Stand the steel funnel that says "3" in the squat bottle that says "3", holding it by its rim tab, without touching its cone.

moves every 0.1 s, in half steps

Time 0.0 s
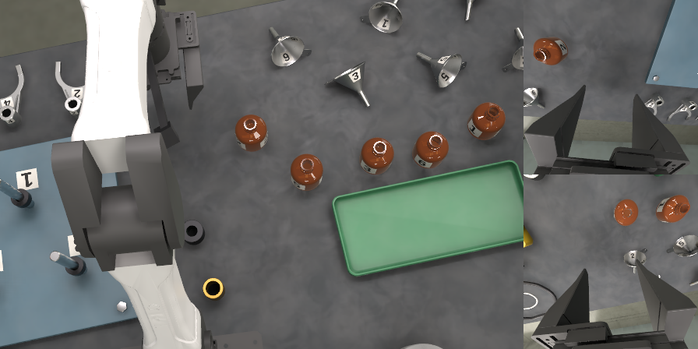C574 R606708353499600502401499488075 L460713334501600499401501487075

L500500500500500500494
L512506505500490497500
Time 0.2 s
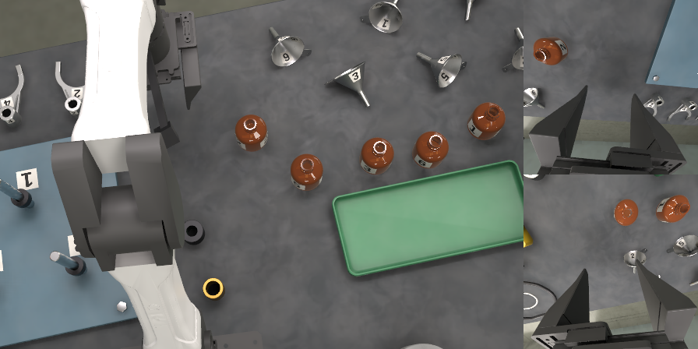C574 R606708353499600502401499488075 L460713334501600499401501487069

L533518510499476493494
L546524515499464490500
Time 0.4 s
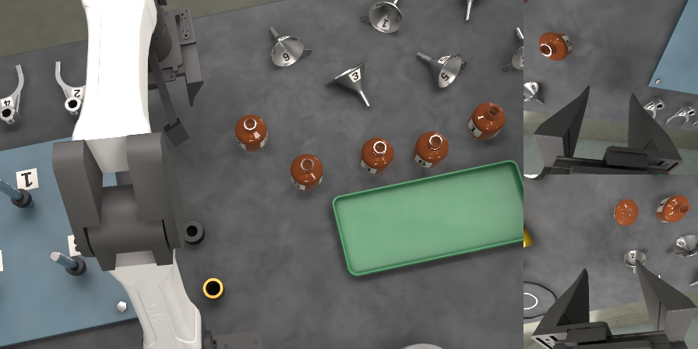C574 R606708353499600502401499488075 L463714335504600500403504477063

L552526515498462491494
L550524514498462491500
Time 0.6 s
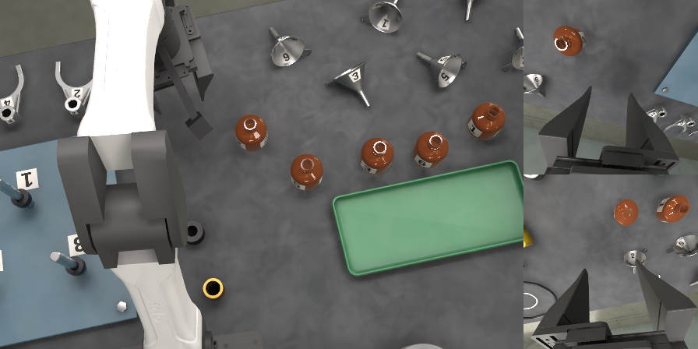C574 R606708353499600502401499488075 L466715336505600501405505468057

L550524511496460490494
L550524511496460490500
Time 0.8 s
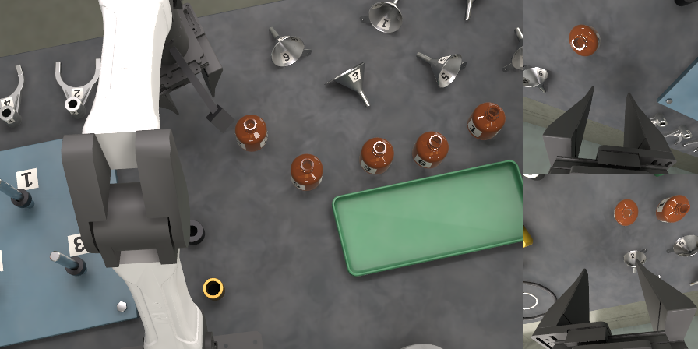C574 R606708353499600502401499488075 L472716337509600502412508452051

L553522514496460490494
L552520515495460488500
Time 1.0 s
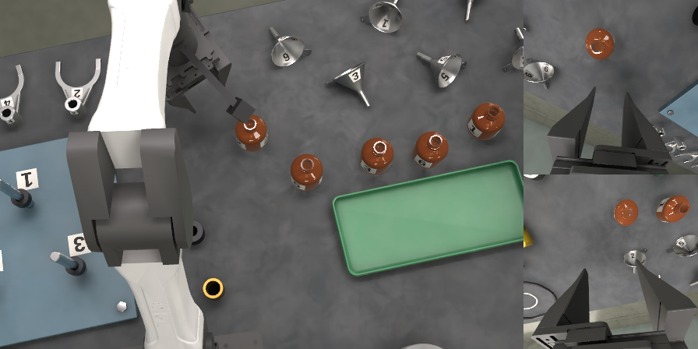C574 R606708353499600502401499488075 L476717339511599503420510441045

L552520515495460488494
L549520515495460488500
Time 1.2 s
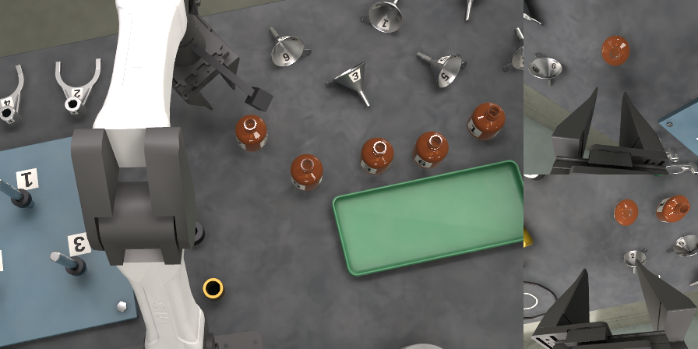C574 R606708353499600502401499488075 L481718340514599503429512431039

L550518514492462488494
L552516513492462488500
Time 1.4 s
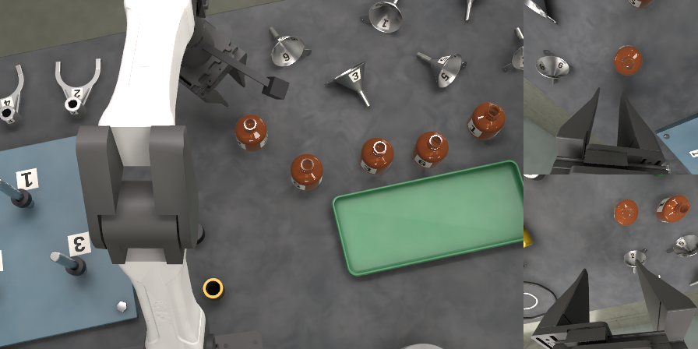C574 R606708353499600502401499488075 L485719342517598503439513422033

L553516511492462488495
L552516513492460488500
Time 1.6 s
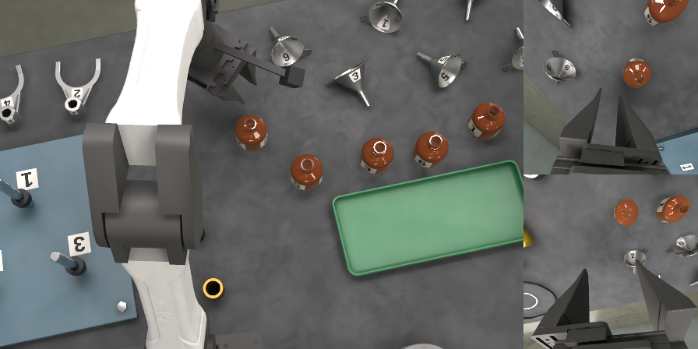C574 R606708353499600502401499488075 L489720343519598504447513416028

L549514513491460490494
L549514513489462488500
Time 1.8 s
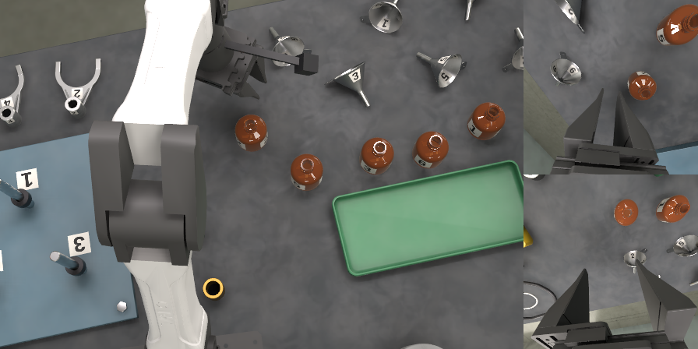C574 R606708353499600502401499488075 L493721344522598504460512409022

L549514513489462488494
L549516513489462488500
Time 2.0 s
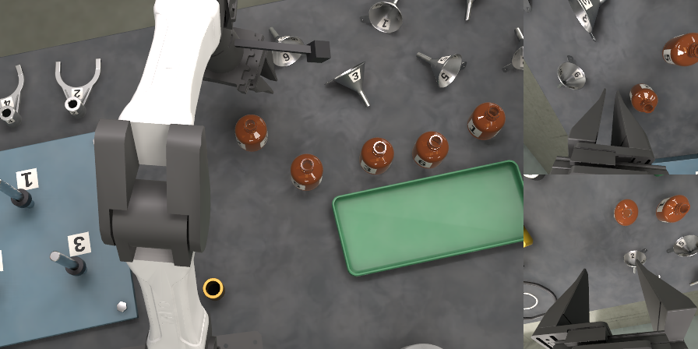C574 R606708353499600502401499488075 L497721345525597504472511405016

L548520511486462488500
L548520511486462488500
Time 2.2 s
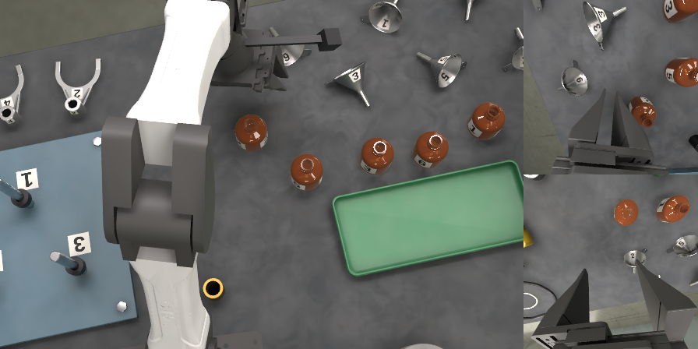C574 R606708353499600502401499488075 L502722347528596504488508401016

L548520511485462489500
L548520511485464489500
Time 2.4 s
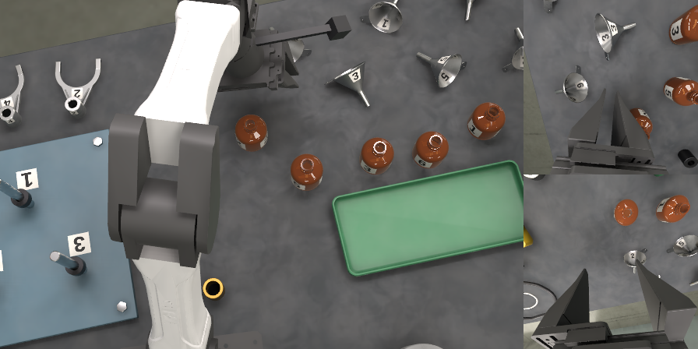C574 R606708353499600502401499488075 L506723348531595504501504400016

L548520511484464488500
L536518508486472491500
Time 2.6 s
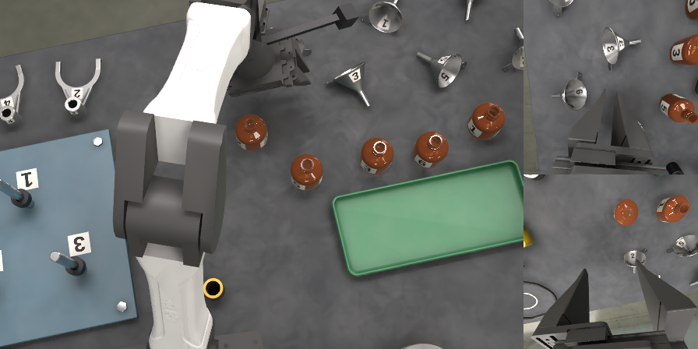C574 R606708353499600502401499488075 L510724350533594504513500401016

hold
L510512499
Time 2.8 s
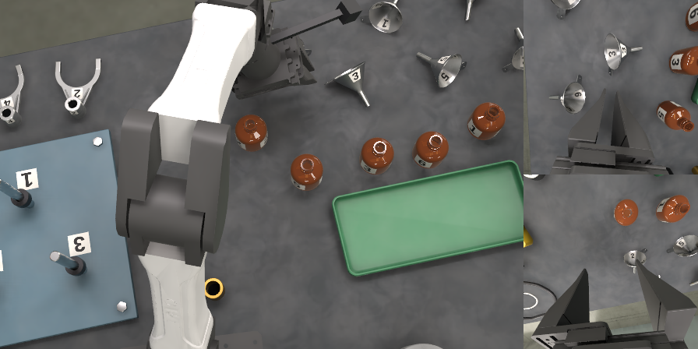C574 R606708353499600502401499488075 L511724350534594504516498401016

hold
hold
L511522501
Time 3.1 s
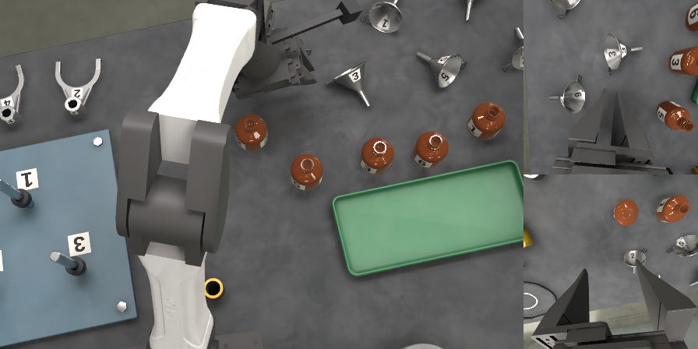C574 R606708353499600502401499488075 L511724350534594504516498401016

L520538504496500498500
L525550504496502498500
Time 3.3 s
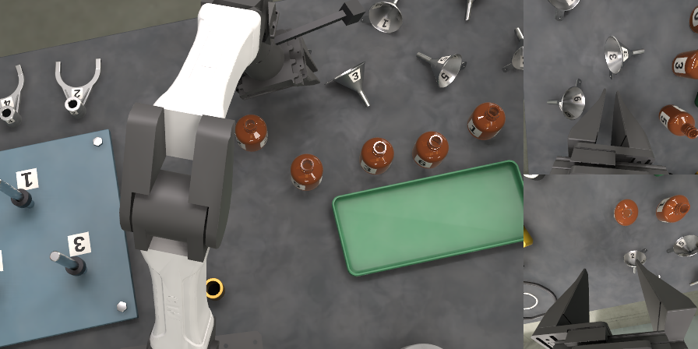C574 R606708353499600502401499488075 L513727351534594503516498401016

L525552504496502498500
L524546503496502498500
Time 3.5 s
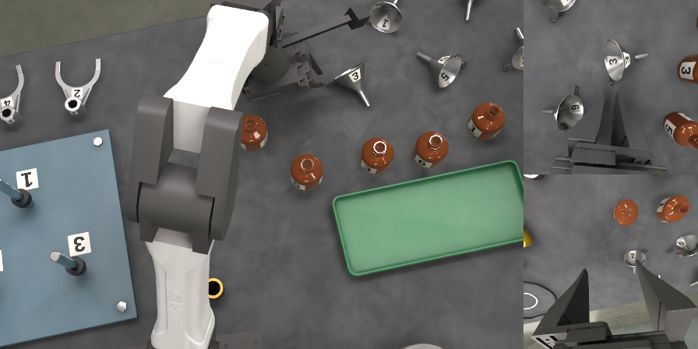C574 R606708353499600502401499488075 L515730351534594503515498401016

L521540503
L517530501
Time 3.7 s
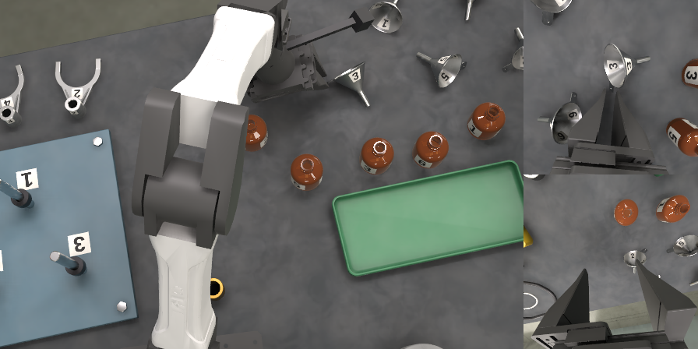C574 R606708353499600502401499488075 L517734352534594502514497401016

L513522499
hold
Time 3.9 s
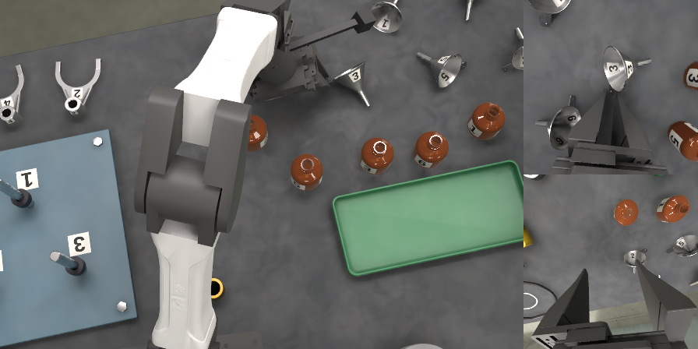C574 R606708353499600502401499488075 L517734352534594502514497401016

L507512499
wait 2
L506510497497500500484
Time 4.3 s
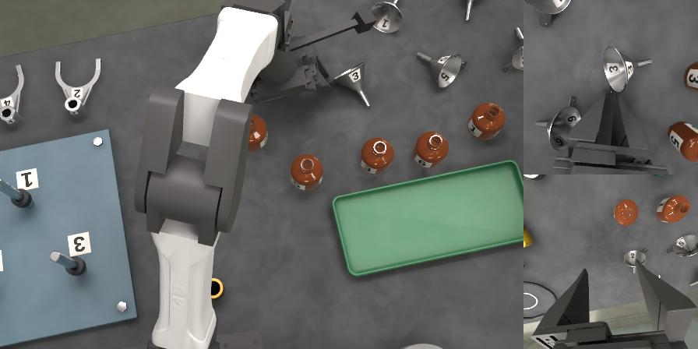C574 R606708353499600502401499488075 L517734352534594502514497401016

hold
hold
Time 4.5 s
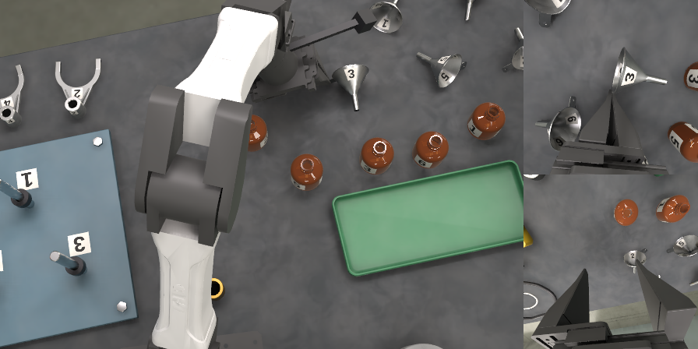C574 R606708353499600502401499488075 L517734352534594502514497401000

hold
hold
hold
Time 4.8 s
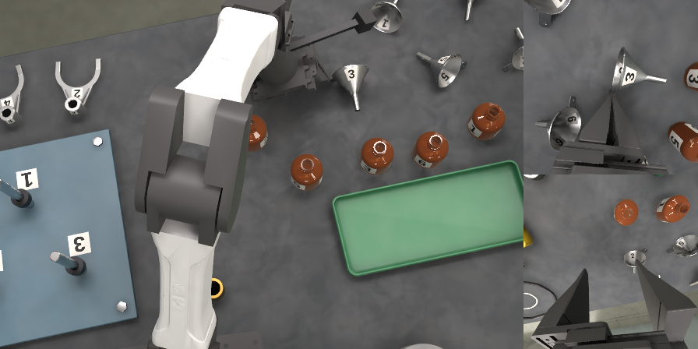C574 R606708353499600502401499488075 L517734352534594502514497401000

L501478501509504492500
L501448504523506484500
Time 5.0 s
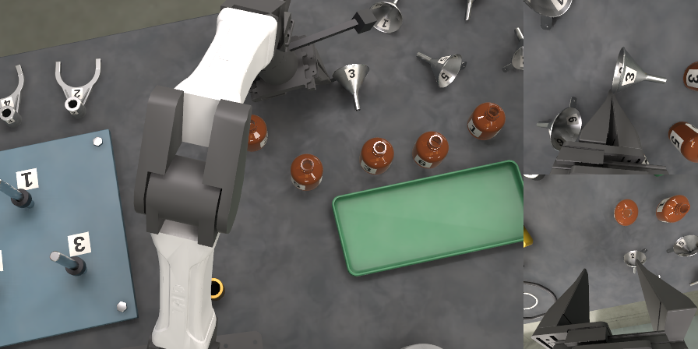C574 R606708353499600502401499488075 L517734352535594503514498401000

L506428500532512479500
L507424499537514478500
